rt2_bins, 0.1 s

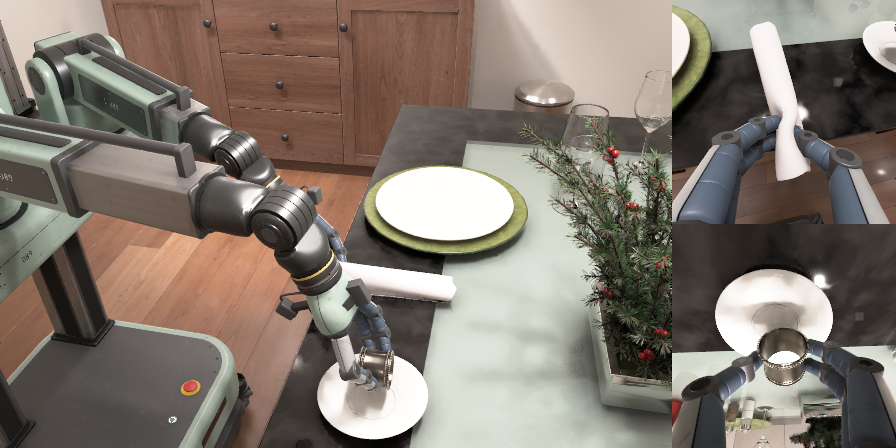R 739 -287 66, 41 2 -91, -3 100 1, 42, tips 0 -30 145, 12 30 146, -12 28 146. L 620 -54 31, 65 -15 -74, -22 -97 0, 6, tips 0 12 146, 12 -10 148, -12 -12 147. Camera 866 -854 684, -23 79 -56, 97 25 -5

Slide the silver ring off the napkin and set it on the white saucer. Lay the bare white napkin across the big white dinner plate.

0 127 128 128 128 128 128 199 128 128 128 128 128 128 128 128 128 128 128 128 128 128 128 255 128 128 128 128 128 128 128 128 128
